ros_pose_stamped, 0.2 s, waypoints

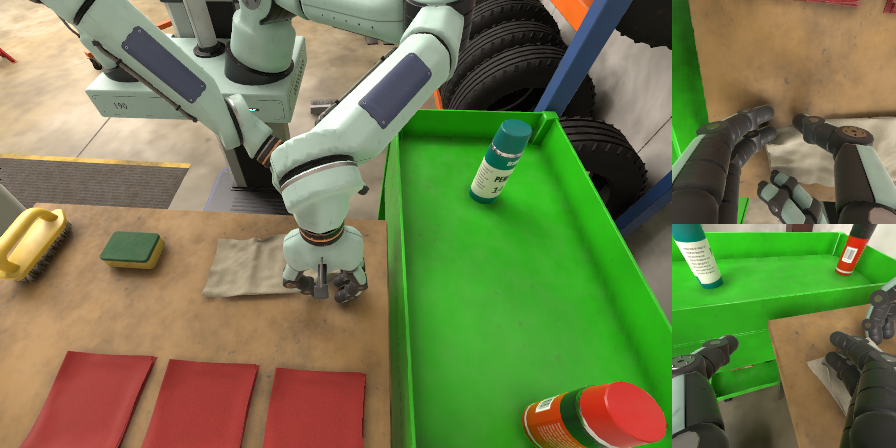R 452 415 830, 26 79 -56, 95 -31 1, 120, tips 0 -73 177, 15 70 178, -15 70 178. L 623 388 823, 0 0 -100, 14 -99 0, 21, tips 0 22 177, 15 -22 178, -15 -21 178. Camera 872 433 1345, -60 -6 -80, -8 100 -2
right_pose: {position: {x: 0.4523, y: 0.4151, z: 0.8299}, orientation: {x: -0.714, y: -0.520, z: -0.381, w: 0.273}}
right_gripper: {position: 0.1200}
right_thumb: {thumb_x: 0.0000, thumb_y: -0.0725, thumb_z: 0.1765}
right_index: {index_x: 0.0152, index_y: 0.0701, index_z: 0.1779}
right_middle: {middle_x: -0.0152, middle_y: 0.0699, middle_z: 0.1781}
left_pose: {position: {x: 0.6229, y: 0.3879, z: 0.8227}, orientation: {x: 0.998, y: 0.069, z: 0.001, w: 0.001}}
left_gripper: {position: 0.0215}
left_thumb: {thumb_x: 0.0000, thumb_y: 0.0225, thumb_z: 0.1765}
left_index: {index_x: 0.0152, index_y: -0.0218, index_z: 0.1782}
left_middle: {middle_x: -0.0152, middle_y: -0.0212, middle_z: 0.1781}

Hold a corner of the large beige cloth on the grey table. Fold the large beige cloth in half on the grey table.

right_pose: {position: {x: 0.4479, y: 0.4152, z: 0.8277}, orientation: {x: -0.714, y: -0.520, z: -0.380, w: 0.274}}
right_gripper: {position: 0.1202}
right_thumb: {thumb_x: 0.0000, thumb_y: -0.0718, thumb_z: 0.1760}
right_index: {index_x: 0.0152, index_y: 0.0705, index_z: 0.1778}
right_middle: {middle_x: -0.0152, middle_y: 0.0707, middle_z: 0.1779}
left_pose: {position: {x: 0.6229, y: 0.3879, z: 0.8210}, orientation: {x: 0.998, y: 0.069, z: 0.002, w: 0.002}}
left_gripper: {position: 0.0223}
left_thumb: {thumb_x: 0.0000, thumb_y: 0.0227, thumb_z: 0.1765}
left_index: {index_x: 0.0152, index_y: -0.0214, index_z: 0.1783}
left_middle: {middle_x: -0.0152, middle_y: -0.0232, middle_z: 0.1791}
